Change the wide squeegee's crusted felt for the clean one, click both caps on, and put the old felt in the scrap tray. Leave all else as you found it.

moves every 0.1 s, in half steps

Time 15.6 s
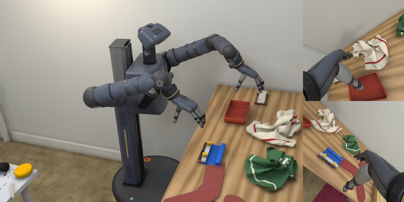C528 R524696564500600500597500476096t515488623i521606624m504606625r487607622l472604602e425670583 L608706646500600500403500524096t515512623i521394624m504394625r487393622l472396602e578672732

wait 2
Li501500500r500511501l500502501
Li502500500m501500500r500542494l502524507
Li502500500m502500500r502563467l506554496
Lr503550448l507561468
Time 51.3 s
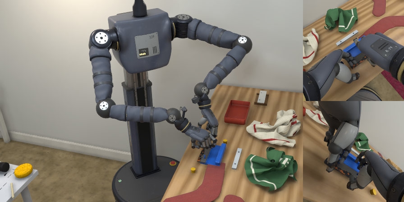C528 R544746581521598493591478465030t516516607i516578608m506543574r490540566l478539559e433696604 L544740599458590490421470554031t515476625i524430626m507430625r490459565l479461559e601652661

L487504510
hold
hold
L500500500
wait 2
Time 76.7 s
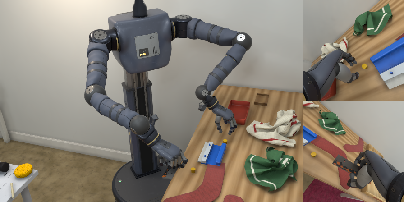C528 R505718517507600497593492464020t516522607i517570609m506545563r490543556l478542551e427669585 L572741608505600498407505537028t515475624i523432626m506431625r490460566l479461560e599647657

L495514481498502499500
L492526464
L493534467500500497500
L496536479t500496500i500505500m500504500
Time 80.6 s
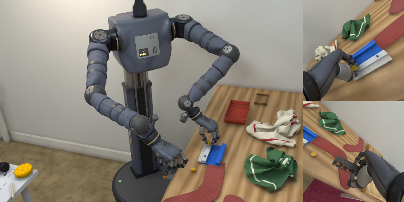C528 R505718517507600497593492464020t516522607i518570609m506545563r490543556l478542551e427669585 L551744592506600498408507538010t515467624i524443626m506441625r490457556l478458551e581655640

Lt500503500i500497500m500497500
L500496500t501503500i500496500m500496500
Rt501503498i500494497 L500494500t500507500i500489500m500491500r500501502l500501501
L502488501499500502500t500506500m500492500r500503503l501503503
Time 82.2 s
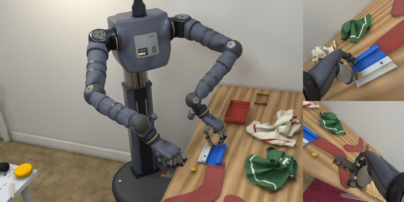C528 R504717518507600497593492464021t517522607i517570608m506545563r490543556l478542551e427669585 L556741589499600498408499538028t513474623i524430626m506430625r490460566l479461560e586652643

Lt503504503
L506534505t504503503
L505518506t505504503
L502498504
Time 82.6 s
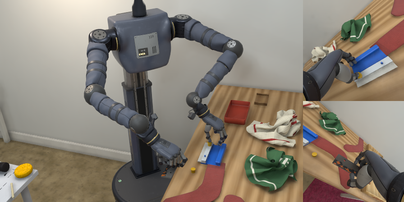C528 R504718518507600497593492464021t517522607i517570608m506545563r490543556l478542551e427669585 L556741589498600499408499538029t515474625i524430626m506430625r490460566l479461560e586651644

L496486495501508496500
Rt499503499i501493498 L485476483498520496500t502502501i500501500m500501500
L470474470498528496500t499498499
L461482455498534496500t498497499
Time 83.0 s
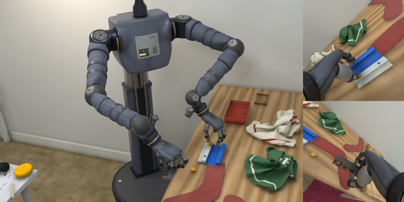C528 R505718517507600497593493464021t516522607i517570608m506545563r490543556l478542551e427669585 L554737586500600499413501549031t517477626i524431626m506431625r490460566l479461560e586648642

L455492443498536496500
L453498439497536498500t498499499
L450500437497536498500t499499499
L449502438497534498500
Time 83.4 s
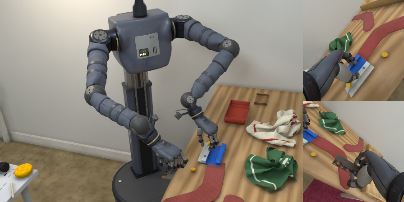C528 R505718517507600497593493463021t516522607i517570608m506545563r490543556l478542551e427669585 L544736573502600498429503570028t515475625i524431626m506431625r490460566l479461560e578647637

L449506441497534498500
L452510444498536499500
L459514448497534500500
L467516457496532499500
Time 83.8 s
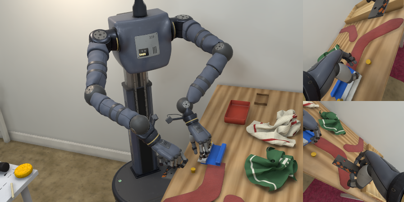C528 R505718517507600497593492464021t516522607i517570608m506545563r490543556l478542551e427669585 L534738561503600496449505586028t515474624i524431626m506431625r490460566l479461560e570649632

L479516474498524499500
L490510487498516499500
L495506496497508500500
hold
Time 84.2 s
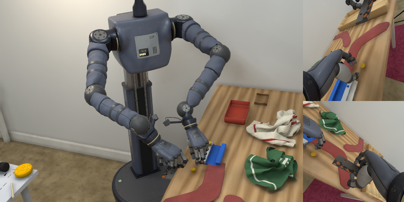C528 R505718517507600497593492464021t516522607i517570608m506545563r490543556l478542551e427669585 L531741557503600494461507592028t515474624i524431626m506431625r490460566l479461560e568651631

L500500500500500500500
hold
hold
L490514487
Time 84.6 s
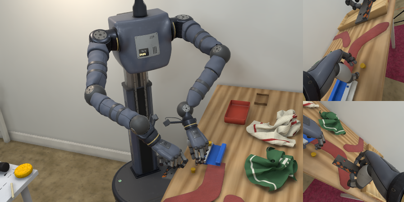C528 R505718517507600497593492464021t516522607i517570608m506545563r490543556l478542551e427669585 L530741557503600494461507592028t515474624i524431626m506431625r490460566l479461560e568651631

L479528474502500501500
L481538475
L488534483t500496500i500505500m500504500
L495528494i500506500m500505500
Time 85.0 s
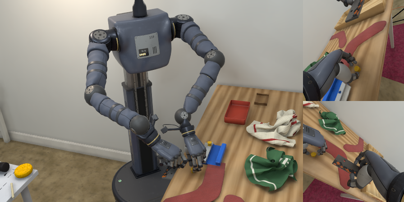C528 R505718517507600497593492464021t516522607i517570608m506545563r490543556l478542551e427669585 L527747552502600495461505592028t515474624i524432626m506431625r490460566l479461560e561657629

L498518499t500496500i500506500m500505500
L502508501t500496500i500506500m500505500
L502504501i500506500m500505500
Lt500496500i500507500m500505500
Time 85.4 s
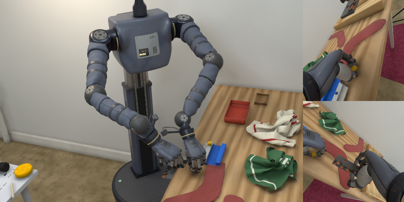C528 R505718517507600497593492464021t516522607i517570608m506545563r490543556l478542551e427669585 L527750552502600495461506592014t515469624i524440626m506439625r490460566l479461560e560659629

Lt500501500i500507500m500505500
Lt500497499i499503499m500501499
Lt501491498i498503498m500503498r500500498l500500498
L500498500t501487497i499503498r500500497
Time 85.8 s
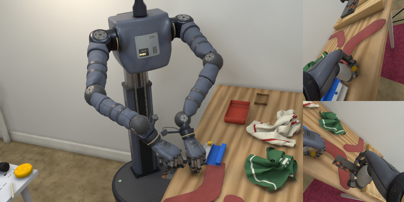C528 R505718517507600497593492464021t516522607i517570608m506545563r490543556l478542551e427669585 L527750552502600495461506592012t515469624i524444626m506441625r490460566l479461559e560659629

L502488501500494500500t501489497r500500497l501500497
L503474502500488500500t501490497i499506498m500505498r500500497
L510468510500480500500r500500497l501499497
L514468518500472500500r500500497
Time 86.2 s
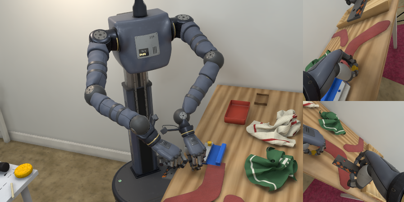C528 R505718517507600497593492464021t516522607i517570608m506545563r490543556l478542551e427669585 L528746553503600495454506589010t515467624i524443626m506440625r490460562l479461556e561656629

L521472526500466500500
L524476531500464500500t501490497m499506498r500499497l500500498
L529480535500464500500t501488497i498507498l500500498
L529484537500464500500t502487496m500507497r500499497l500500498
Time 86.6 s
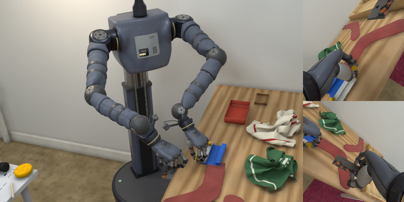C528 R505718517507600497593492464021t516522607i517570608m506545563r490543556l478542551e427669585 L533741559504600495433506574010t515467624i524443626m506441625r490459558l479460553e564653630

L531486539501466498500t502486496i498507497m500507497l500499498
L532490537503466500500r499499499
L529494535502464501500r499499499
L526498532500466500500t501489496i499506498m500506497l500499499
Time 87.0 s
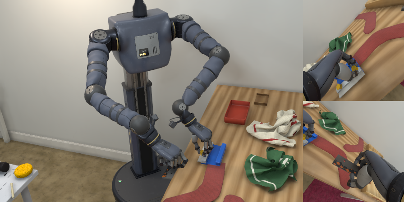C528 R505718517507600497593492464021t516522607i517570608m506545563r490543556l478542551e427669585 L539738567504600497416505554010t515467624i523443625m506441625r490458557l479459551e568653631

L519504525501470498500t501491497i499505498m500505498r500498499
L512508514501476498500
L504514508500486500500
L502518504500494500500i499505499
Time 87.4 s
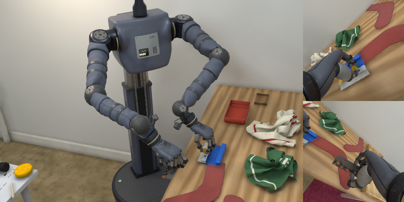C528 R505718517507600497593492464021t516522607i517570608m506545563r490543556l478542551e427669585 L542740571505600498408506539010t515467624i524443625m506441625r490457556l478458550e567655631

hold
hold
L500500500
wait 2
L498502499
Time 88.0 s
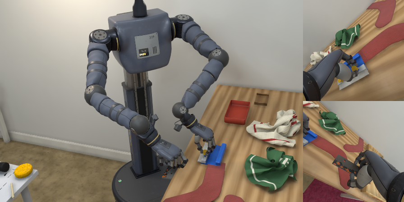C528 R505718517507600497593492464021t516522607i517570608m506545563r490543556l478542551e427669585 L543741571505600498408506538010t515467624i524443626m506441625r490457556l478458550e567656631

L498506499
L498508499
L500508500
L500506500
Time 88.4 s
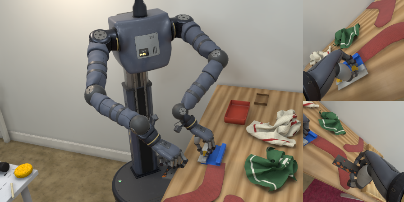C528 R505718517507600497593492464021t516522607i517570608m506545563r490543556l478542551e427669585 L542743571505600498408506538010t515467624i524443626m506441625r490457556l478458550e566657631

L500506500
L500504500
hold
hold
L500502500t500493498i499504498m500504498
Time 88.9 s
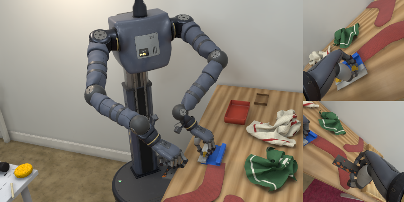C528 R505718517507600497593492464021t516522607i517570608m506545563r490543556l478542551e427669585 L542744571505600498408506538010t515467624i524443626m506441625r490457556l478458550e565657631

L500504500t500498500i500501500m500501500
Rt498503498 Lt500501500i500499500m500499500
Lt500502500i500498500m500498500
L500498500t500503500i500497500m500497500
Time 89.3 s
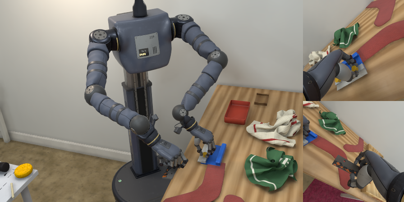C528 R505718517507600497593492464021t515522607i517570608m506545563r490543556l478542551e427669585 L542744571505600498408506538014t515469624i524442626m506439625r490457556l478458550e565658631

L500494500t500504500i500495500m500496500
L502488501500502503500t500507500i500488500m500491500r500502504l500501503
L504480501502502504500t500505500i500490500m500493500r500501503
L512478497501500506500r500502507l501502506
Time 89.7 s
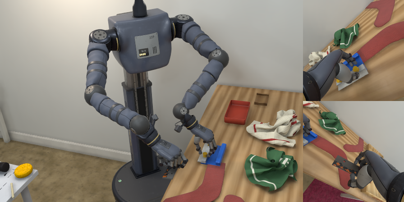C528 R505718517507600497593492464020t515522607i517570609m506545563r490543556l478542551e427669585 L543742571504600498408504539029t515476624i524432626m506431625r490458558l478459553e567656632

L522480494501498506500r500501504l500501503
L527488491504500505500r500500504
L526498489r500500502l500500502
L516514492500500503500r500500502
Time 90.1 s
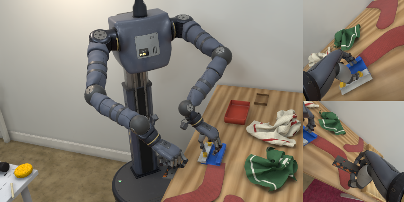C528 R505718517507600497593492464020t515522607i517570609m506545563r490543556l478542551e427669585 L548740569500600500408500539031t515476624i524430626m506430626r490459563l478460556e570654633

L506528499r500500502
L499532502r500500502l501500502
L500540503r500501501
Rt501503498 L503540502t502500501r500501501
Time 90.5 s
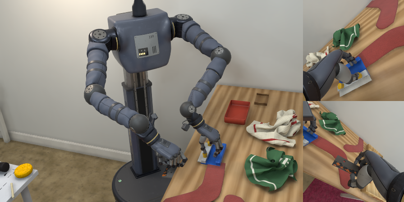C528 R504717518507600497593492464020t515522607i517570609m506545563r490543556l478542551e427669585 L548741568499600499408499538031t513476623i524430626m506430626r490459566l479460559e570656633

Li500501499
L505540504
Lt504500502
R505506496 L504536505
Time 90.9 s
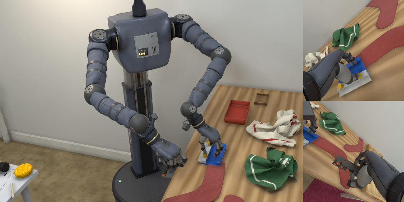C528 R504718518507600497593492464021t516522607i517570608m506545563r490543556l478542551e427669585 L548741568497600499408498538031t513476624i524431625m506430626r490460566l479460559e570656633

R514510511 L504520505t505500502
R524514531 L502502504
R536518552 L502484501
R542518570 L501464498
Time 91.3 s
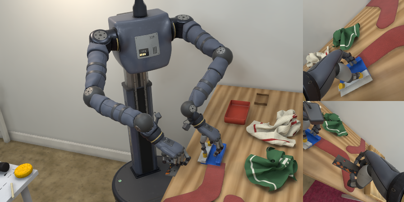C528 R509720524507600497593493463021t516522607i517570608m506545563r490543556l478542551e425672586 L548740568498600500408498538031t517476625i524431625m506430626r490460566l479460559e571654634

R545516582 L502450497t499500500
R544516584 L507446490t498500499
R547520581500508500500 L518440476500500497500
R548524579503516500500 L526432462500500497500
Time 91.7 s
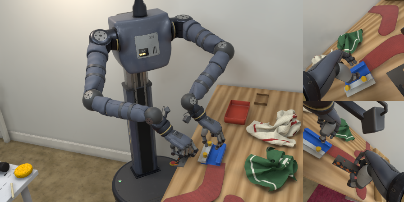C528 R517723540507600497593493463021t516522607i517570608m506545563r490543556l478542551e423678589 L549730567500600500408500538030t516476625i524431625m506430626r490460566l479460559e573648633

R548522579503522500500 L531430456499498494500
R547520581500528500500 L531434456498498493500t499500500
R547518581500532500500 L524450465496498492500
R547520581500534500500 L518468476
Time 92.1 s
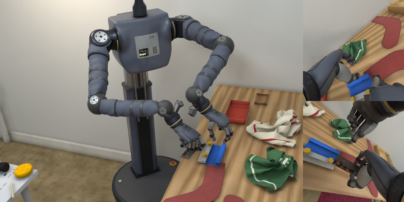C528 R529729559506600496583493445021t516522607i517570608m506545563r490543556l478542551e428685594 L556715557504600498407505537031t515476625i524431625m506430626r490460566l479460559e572641632

R547520581500534500500 L510486487498500496500
R548520579500534500500 L504496495
R546520575500536500500e560534541
R541520572500536500500e563528543
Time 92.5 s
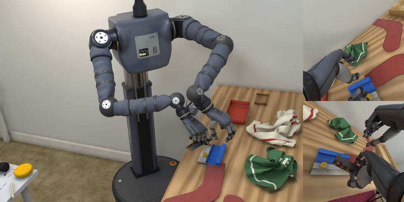C528 R538733575505600495566493425021t516522607i517570608m506545563r490543556l478542551e439694603 L558713555506600498407507537031t515476625i524431625m506430626r490460566l479460559e571640631

R535516562500534500500e560524543
R528512552500532500500e555520540
R519508535499524502500
R511504518499516502500
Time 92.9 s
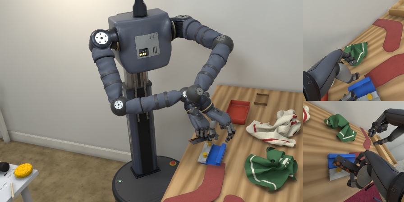C528 R545735586504600494548493412021t516522607i517570608m506545563r490543556l478542551e450698611 L558713555506600497407507537031t515476625i524431625m506430626r490460566l479460559e571640631

R504502508500508500500
hold
hold
hold
B500500502
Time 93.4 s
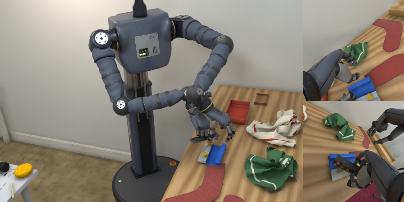C528 R545736587504600493544492411021t516522607i517570608m506545563r490543556l478542551e451699612 L558713555506600497407507537031t515476625i524431625m506430626r490460566l479460559e571640631

B500500511
B500500523
L503500502 B500500536
R503500502 B500500547
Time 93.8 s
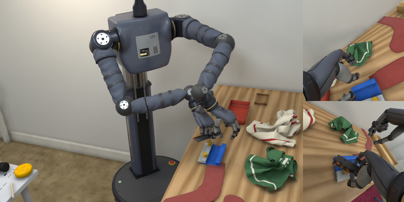C528 R550736590504600494548493413021t516522607i517570608m506545563r490543556l478542551e456699611 L564713559507600498406507533031t515476625i524431625m506430626r490460566l479460559e575640637

R503500502 B500500558
R503500502 B500500565
L502498501 B500500571
B500500576
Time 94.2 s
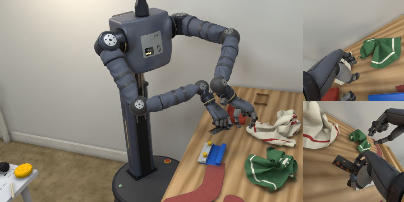C528 R570736608505600495565493424021t516522607i517570608m506545563r490543556l478542551e473699610 L590713580507600499401507513031t515476625i524431625m506430626r490460566l479460559e585640657

L500500503500498500500 B500500579
L500500503 B500500579
B500500578
B500500574
